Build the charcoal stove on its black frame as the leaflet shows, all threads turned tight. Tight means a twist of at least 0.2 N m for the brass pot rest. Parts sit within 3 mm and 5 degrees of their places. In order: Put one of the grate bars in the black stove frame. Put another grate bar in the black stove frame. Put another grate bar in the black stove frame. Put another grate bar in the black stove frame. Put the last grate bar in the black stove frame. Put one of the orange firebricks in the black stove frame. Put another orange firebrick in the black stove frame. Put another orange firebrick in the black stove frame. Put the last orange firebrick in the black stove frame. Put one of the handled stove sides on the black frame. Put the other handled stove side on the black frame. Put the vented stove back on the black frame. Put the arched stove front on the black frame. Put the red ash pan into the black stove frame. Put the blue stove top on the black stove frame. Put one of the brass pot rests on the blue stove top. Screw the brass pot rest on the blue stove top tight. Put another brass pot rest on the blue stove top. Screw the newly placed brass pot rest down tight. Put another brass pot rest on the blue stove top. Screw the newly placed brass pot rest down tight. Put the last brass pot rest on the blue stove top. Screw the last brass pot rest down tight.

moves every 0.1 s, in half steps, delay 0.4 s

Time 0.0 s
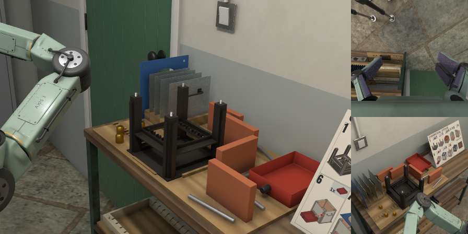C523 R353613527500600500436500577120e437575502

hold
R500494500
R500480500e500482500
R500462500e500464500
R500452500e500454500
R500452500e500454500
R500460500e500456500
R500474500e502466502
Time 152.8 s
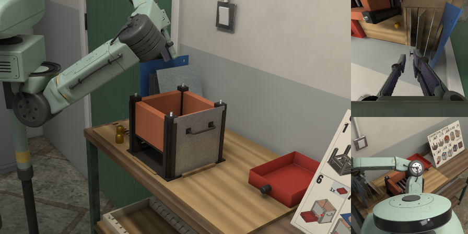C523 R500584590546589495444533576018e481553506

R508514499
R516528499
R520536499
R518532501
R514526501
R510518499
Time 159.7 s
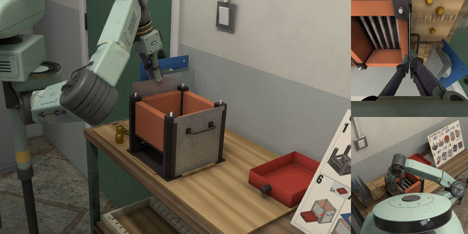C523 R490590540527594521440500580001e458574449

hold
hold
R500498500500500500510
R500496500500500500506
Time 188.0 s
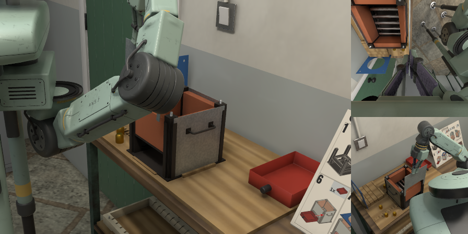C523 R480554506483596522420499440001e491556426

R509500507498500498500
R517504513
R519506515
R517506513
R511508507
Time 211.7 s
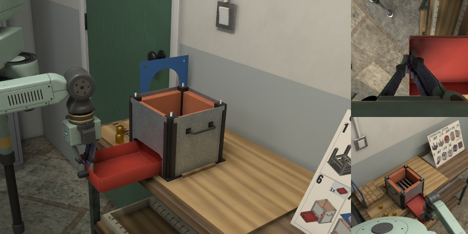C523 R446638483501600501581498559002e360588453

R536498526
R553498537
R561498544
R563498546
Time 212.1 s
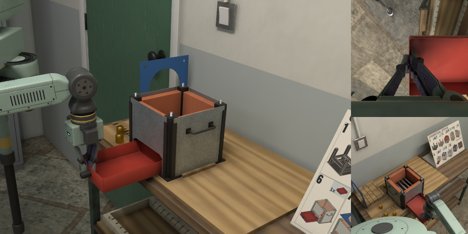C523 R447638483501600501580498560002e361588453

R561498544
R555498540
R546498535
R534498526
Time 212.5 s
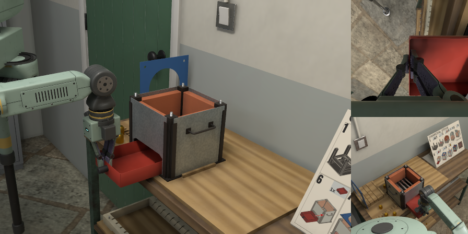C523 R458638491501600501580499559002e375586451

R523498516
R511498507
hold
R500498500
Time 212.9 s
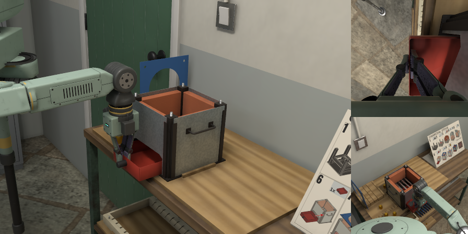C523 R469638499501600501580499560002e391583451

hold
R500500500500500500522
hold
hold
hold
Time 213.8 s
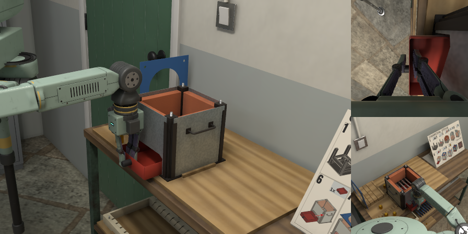C523 R471638501501600501580499560021e395583452

R500474500
R498450498500500502500
R494440494498500502500
R487450489498500502500
R470470472e458486503
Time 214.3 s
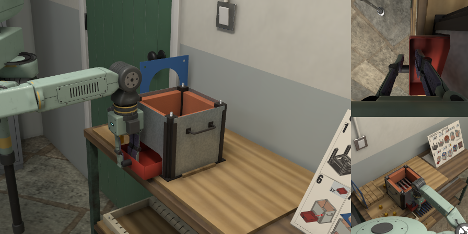C523 R471638501501600501580498560028e395583452

R453490457
R449506453
R457520459
R472540474
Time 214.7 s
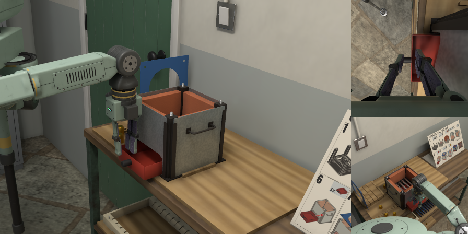C523 R469627499500600500580499560028e393578453

R493550492
R515542511
R534524526
R546508535
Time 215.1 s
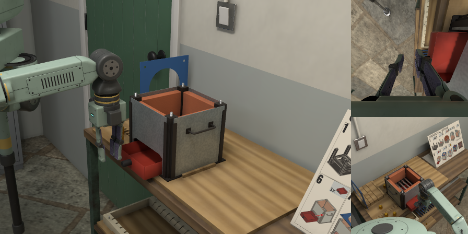C523 R460629490501600500580499560028e380581452

R551502537
R540502529
R530500522
R519500517
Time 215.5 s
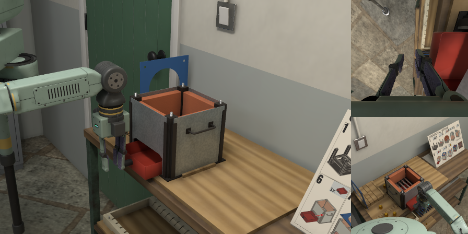C523 R464636493500600500580500560028e382584451

R517500513
hold
hold
hold
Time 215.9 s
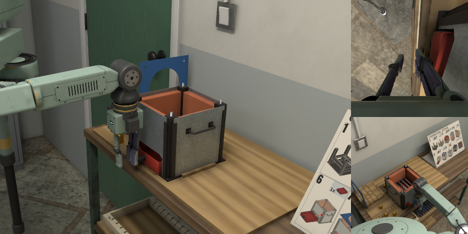C523 R471636499500600500580500560028e394582452

R485490489
R468476476
R462450470
R464428476500502500528
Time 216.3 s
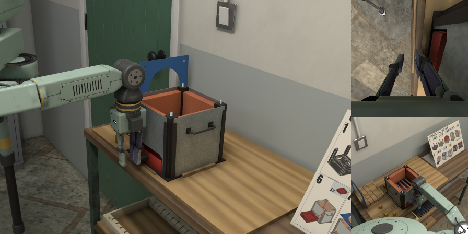C523 R473636500500600500580500560027e396582452

R469424488500510502500
R472436500502520504500
R473448512504528506500
R473460520506534506500e483462515
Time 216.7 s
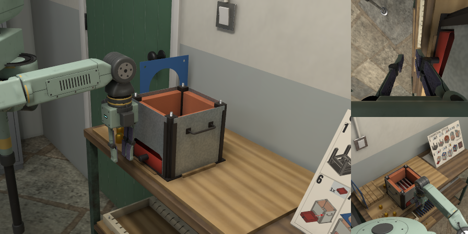C523 R467629495501600500580499560028e389581452

R476466524506538506500
R478472524505538508500
R480476525505538508500e498494502
R480478525505538508500e502504498
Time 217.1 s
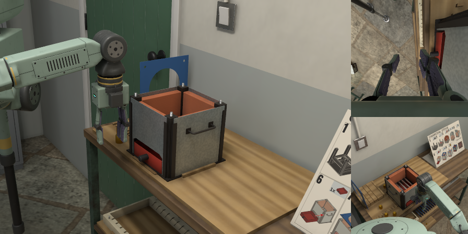C523 R461616496499600502589500546053e383574454

R482478527507538508500e502500500
R484478527505538508500e508500499
R486478529505538510500e508494501
R488480529505536510500e510496501
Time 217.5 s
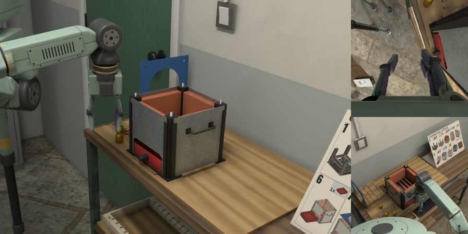C523 R456610501496600507598503520056e381568456

R492480531503536510500e514496501
R492480533503536510500e522504499
R494480532503538510500e524502500
R496482534503538510500e526504498
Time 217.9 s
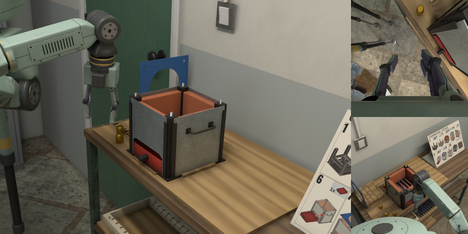C523 R453605507492599512599509492056e382568456

R500482534503538512500e528498502
R502484536503536512500e532500502
R505484538503536512500e532496504
R507484540501536512500e536498504
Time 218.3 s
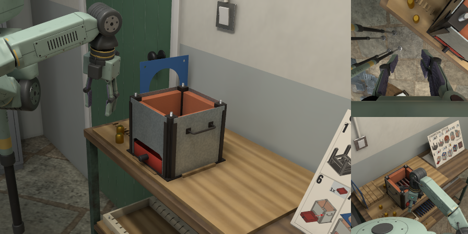C523 R451601514489598516593516466056e385568456

R509486542501536514500e536496506
R511488543501536514500e539498507
R511490543501536514500e539496509
R513492545499536512500e541498509
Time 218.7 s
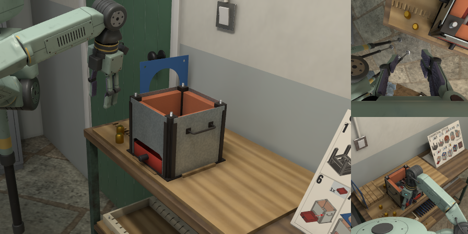C523 R452597522486597521579524443056e392567457

R515492549499536514500e543494511
R515494547499534514500e533484516
R510496527501522508500
hold
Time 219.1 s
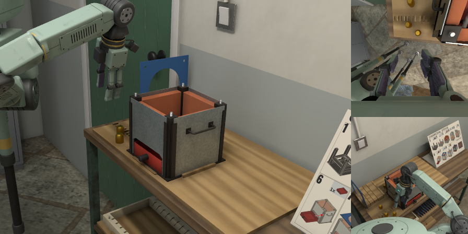C523 R454595531482595525558531425056e400566459

R500500500
hold
R500500504500502500500
R507500520498514506500e526506504
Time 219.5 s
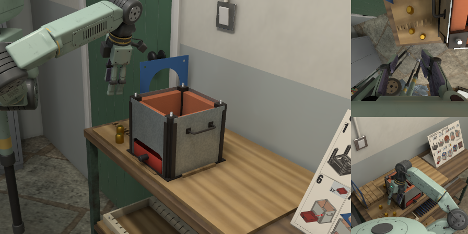C523 R456594538480594528540534415056e407564462

R515500539497528512500e553516508
R521500551497534516500e559512514
R521500551499534516500e553508518
R521502549499534516500e549506519
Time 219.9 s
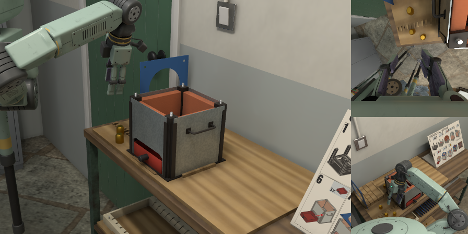C523 R456594539480594528538534414056e406564462

R523504549497536516500e549510519
R525506550497536516500e548508521
R527506546497534516500e548514521
R527508544497534518500e548516521
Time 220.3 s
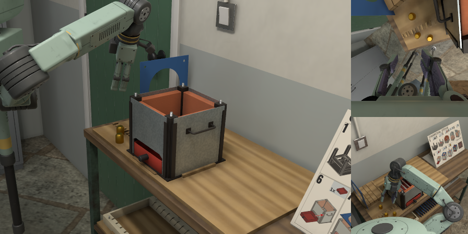C523 R461594549477592532513535407056e417566464

R527510542497532518500e540508521
R527510542497532518500e540514521
R529510540497534518500e538514522
R528512536497532520500e530504522
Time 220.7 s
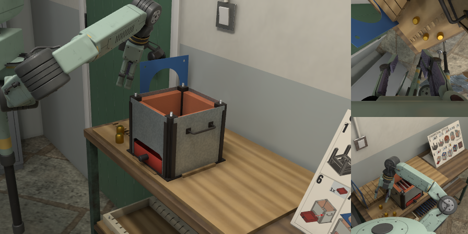C523 R466595559474590536484533407056e428568469

R528512534497532520500e531512520
R528512536497532520500e535522520
R528516536495532522500e532516522
R526518534495530522500
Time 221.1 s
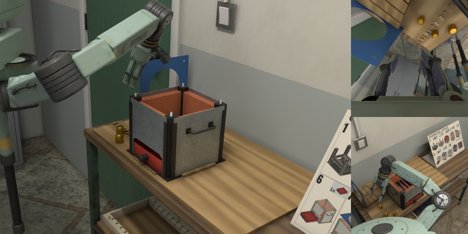C523 R472597568470586540458526413056e437570474

R526520534495530522500
R522524535497528522500
R518528535497526520500
R508528528497518514500
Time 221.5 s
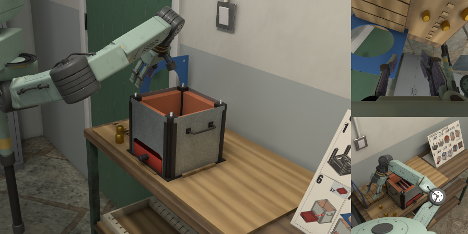C523 R478601575466582545436514425056e444573479

R499524522498510506500
R497516512500504502500
hold
hold
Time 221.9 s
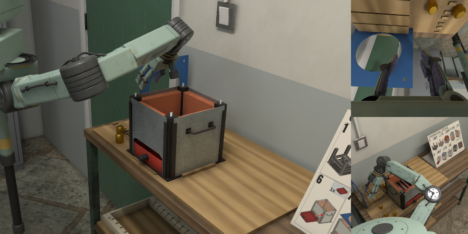C523 R482606583462578550421501438056e448573483

hold
hold
hold
hold
R495516510
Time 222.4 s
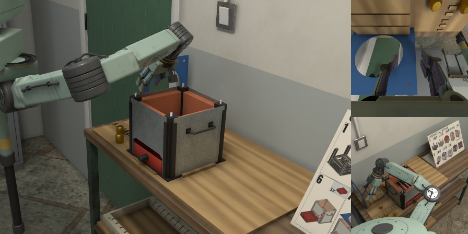C523 R482608585462578551420500440056e449574484

R488532523
R482542529
R480540527
R483532521
R489522515
R495510508
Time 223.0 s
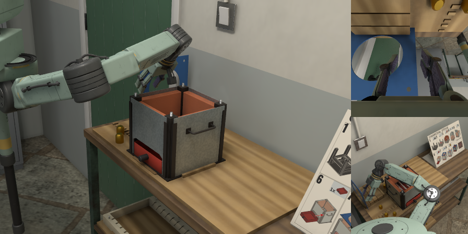C523 R481612587462578551420500440056e450575484

R498504502
hold
R500500498500500500460
R500500500500500500460
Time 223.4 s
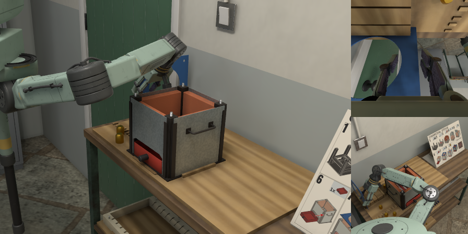C523 R477618591462578550420500440056e451577485

R500500500500500500460
R500500500500500500460
R500500500500500500460
R500500500500500500462
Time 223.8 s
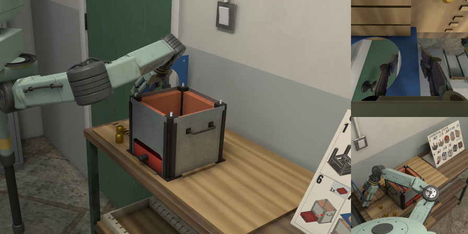C523 R477619592462578551420500440056e451577485

hold
hold
hold
hold
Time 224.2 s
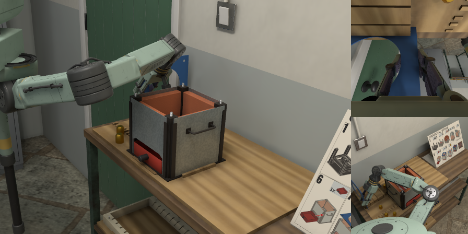C523 R477619592462578551420500440038e451577485

R500474502
R500448500
R500426498502498496500
R499420490503496490500e492488497
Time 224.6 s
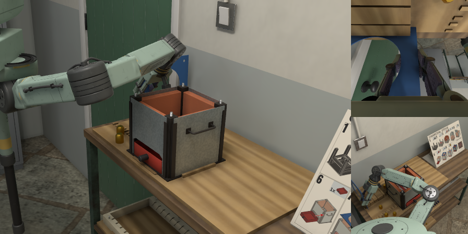C523 R477619592462578550420500440037e451577485

R500428476507492482500e491512481
R501440460510488473500
R499454452512484467500
R499462452512482465500
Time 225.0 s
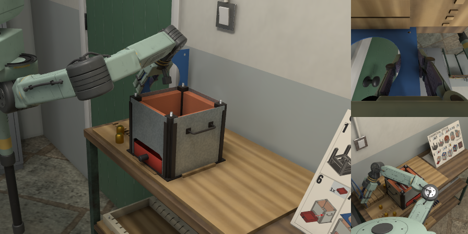C523 R477610592461578550420499440037e451573486

R501466450510482465500
R501468448508484465500
R500466446506484466500
R500466446506482466500
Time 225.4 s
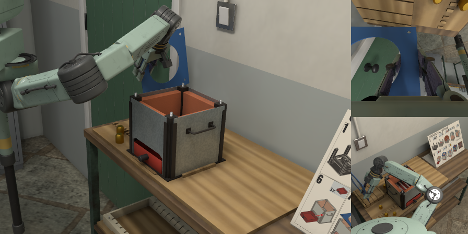C523 R477598584471581551426516434037e446574481

R502466446506482466500
R504466444504482464500
R504466442502484466500
R504466442502484466500e460512471
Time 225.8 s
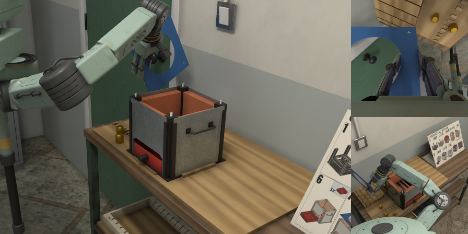C523 R477591573486584553442536427037e438575473

R506470439502482466500e458514471
R506470437500482466500
R508474433500484466500
R510480433498484466500
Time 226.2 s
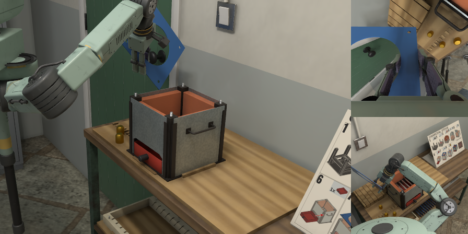C523 R478584562500585553463550421037e431578466

R511486431496482466500
R513490429494482466500
R513498425494484466500
R515502425492484466500
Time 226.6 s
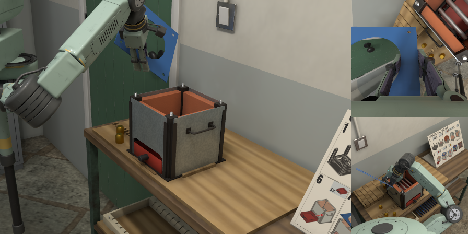C523 R479579549514583554487555418037e423582461

R515508423490484469500
R517512423490484471500
R519514423490484469500
R519516423490486469500
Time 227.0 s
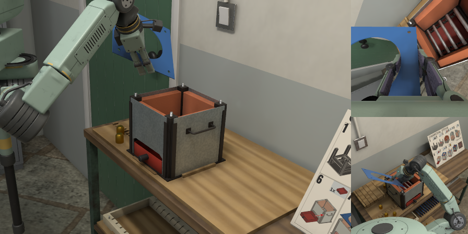C523 R482577533528581552512551415037e417590456

R521520422488486469500
R523522422488486469500
R525522424488484469500
R527522428488486471500
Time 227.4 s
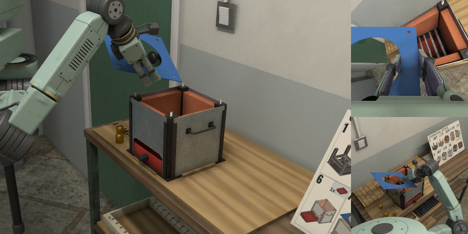C523 R486580517540577550534538414037e411600453

R534522436486488473500
R539522449488490477500
R538518473493494484500
R532510494497498492500
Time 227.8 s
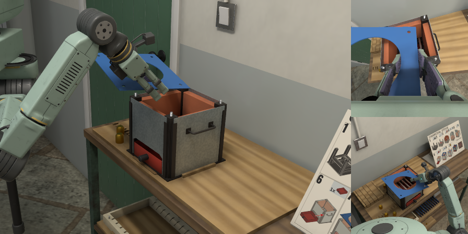C523 R490585501552571548551519416037e406612452

R516502505
R504500504
hold
hold
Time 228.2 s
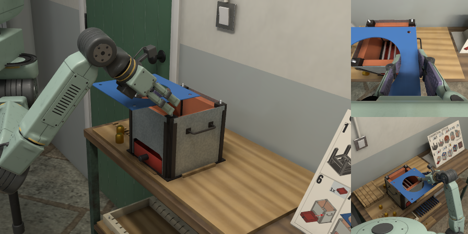C523 R498590490561565546560501420037e406621453

R500496500504500502500
hold
hold
R498498500
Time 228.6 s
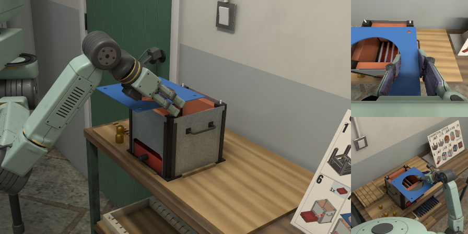C523 R500590490562564545560499420037e407621453

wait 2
R517500513
R536502526504500502500
R555504538e545496513
R561504542e551498517
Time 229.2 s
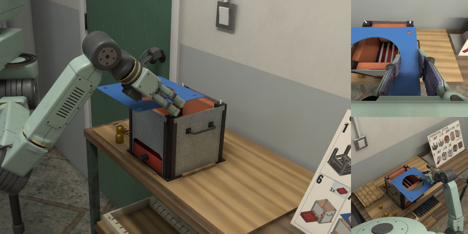C523 R500590490562564546560500420037e407621453

R559506542e545494515
R553506541504502500500e537494514
R540512529e527504512
R523520516
